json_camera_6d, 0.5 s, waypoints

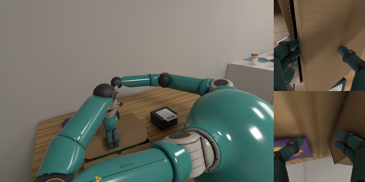R -200 171 940, -34 94 2, 41 17 -90, 65, tips 0 -42 146, 12 41 147, -12 40 146. L -109 188 658, -2 76 65, -34 -62 71, 80, tips 0 49 146, 12 -48 146, -12 -48 146. Base. Camera 1362, -9 -92 -39
{"right": {"position": [-0.200, 0.171, 0.940], "rotation": [0.847, 0.295, 0.442, 0.409, 0.168, -0.897], "gripper": 0.065, "thumb": [0.000, -0.042, 0.146], "index": [0.012, 0.041, 0.147], "middle": [-0.012, 0.040, 0.146]}, "left": {"position": [-0.109, 0.188, 0.658], "rotation": [-0.940, 0.206, -0.271, -0.339, -0.622, 0.706], "gripper": 0.080, "thumb": [0.000, 0.049, 0.146], "index": [0.012, -0.048, 0.146], "middle": [-0.012, -0.048, 0.146]}, "base": [0.000, 0.000, 0.000]}

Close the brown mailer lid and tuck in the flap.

{"right": {"position": [-0.200, 0.171, 0.940], "rotation": [0.847, 0.295, 0.442, 0.409, 0.168, -0.897], "gripper": 0.067, "thumb": [0.000, -0.042, 0.146], "index": [0.012, 0.043, 0.147], "middle": [-0.012, 0.042, 0.146]}, "left": {"position": [-0.108, 0.197, 0.661], "rotation": [-0.940, 0.207, -0.270, -0.339, -0.639, 0.690], "gripper": 0.077, "thumb": [0.000, 0.049, 0.146], "index": [0.012, -0.046, 0.147], "middle": [-0.012, -0.045, 0.147]}, "base": [0.000, 0.000, 0.000]}
